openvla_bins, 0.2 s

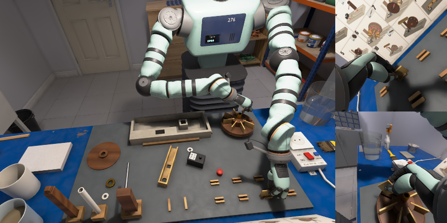R 348 -20 813, 43 31 85, 75 39 -53, 0, tips 13 34 104, 18 46 105, 3 46 105. L 337 257 588, 7 75 66, -7 -65 75, 0, tips 13 -33 105, 18 -45 106, 4 -46 105. Base. Camera 650, -7 -75 -66

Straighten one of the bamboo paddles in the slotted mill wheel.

130 126 129 94 111 151 0 128 128 128 128 128 128 128 128 128 128 128 128 128 128 128 0 128 128 128 128 128 128 128 128 128 128 128 128
